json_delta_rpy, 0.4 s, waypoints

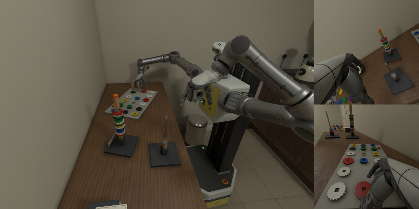R 486 -549 44, -33 38 -86, 77 63 -2, 36, tips 14 15 126, 16 87 128, 7 47 80, -10 44 71. L 402 333 382, 0 0 -100, -100 0 0, 73, tips 9 10 133, 17 -112 134, 7 -47 80, -10 -43 71. Base. Camera 691 834 710, -21 -83 -52, -97 23 2

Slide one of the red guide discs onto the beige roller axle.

{"right": {"position": {"x": -6.4, "y": 9.0, "z": -22.8}, "rotation": {"roll": -0.3, "pitch": 0.0, "yaw": 0.0}, "thumb": {"thumb_x": 0.0, "thumb_y": -0.1, "thumb_z": 0.0}, "index": {"index_x": 0.0, "index_y": 0.2, "index_z": 0.0}, "middle": {"middle_x": 0.0, "middle_y": 0.4, "middle_z": -0.1}, "ring": {"ring_x": 0.2, "ring_y": -0.3, "ring_z": 0.5}}, "left": {"position": {"x": -1.4, "y": 1.3, "z": 0.8}, "rotation": {"roll": -0.1, "pitch": 0.0, "yaw": 0.0}, "thumb": {"thumb_x": 0.0, "thumb_y": -0.2, "thumb_z": 0.1}, "index": {"index_x": -0.1, "index_y": -0.3, "index_z": 0.7}, "middle": {"middle_x": 0.0, "middle_y": 0.0, "middle_z": -0.1}, "ring": {"ring_x": 0.0, "ring_y": 0.0, "ring_z": -0.1}}, "base": {"forward": 0.1, "left": 0.0, "turn_left": 0.0}}
